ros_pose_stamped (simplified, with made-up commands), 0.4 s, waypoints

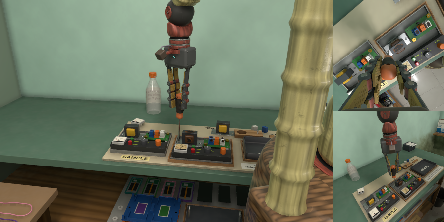R 582 168 1051, 0 0 -100, -82 -57 0, 25. Base. Camera -277 392 1375, 91 -19 -37, -21 -98 -1
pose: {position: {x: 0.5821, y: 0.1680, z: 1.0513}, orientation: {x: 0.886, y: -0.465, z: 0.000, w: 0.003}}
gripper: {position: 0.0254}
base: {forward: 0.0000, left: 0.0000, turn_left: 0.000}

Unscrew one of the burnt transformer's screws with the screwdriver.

pose: {position: {x: 0.5824, y: 0.1676, z: 1.0475}, orientation: {x: 0.999, y: -0.036, z: 0.000, w: 0.004}}
gripper: {position: 0.0163}
base: {forward: 0.0001, left: 0.0001, turn_left: 0.000}
